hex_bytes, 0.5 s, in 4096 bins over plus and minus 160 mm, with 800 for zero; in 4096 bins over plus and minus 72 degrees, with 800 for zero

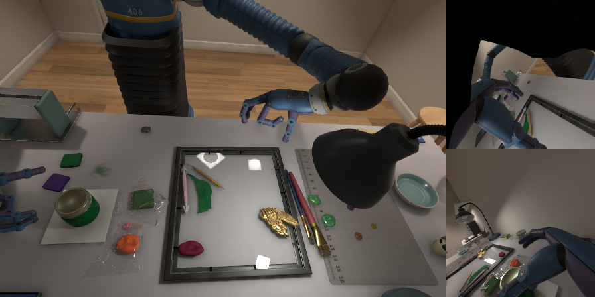R -375 462 233, 89 34 30, 36 -12 -93, 112, tips 15 -22 140, 23 105 142, 6 105 142, -9 31 70. L 147 420 422, -23 97 7, 91 24 -35, 104, tips 15 18 142, 24 -101 142, 6 -101 142, -9 -31 70. Camera 1358, 6 77 63, 100 -7 0

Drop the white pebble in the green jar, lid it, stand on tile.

done
